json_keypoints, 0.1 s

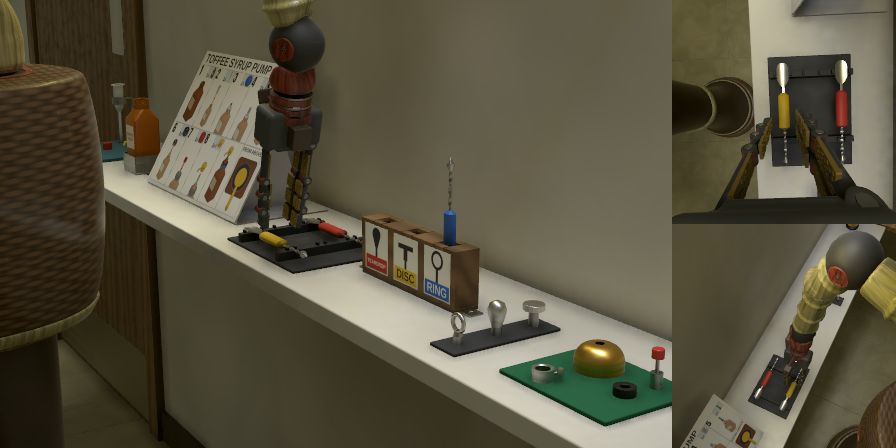R 452 -167 72, 7 25 -97, 97 -26 0, 38. Camera -668 -1382 482, 69 67 -25, 70 -72 -1
{"arm": {"points": [443.5, -197.1, 187.5, 423.6, -159.6, 71.5, 480.0, -174.7, 71.7]}}

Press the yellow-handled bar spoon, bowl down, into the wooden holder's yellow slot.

{"arm": {"points": [443.0, -196.3, 177.1, 423.0, -158.8, 61.2, 479.4, -173.9, 61.3]}}
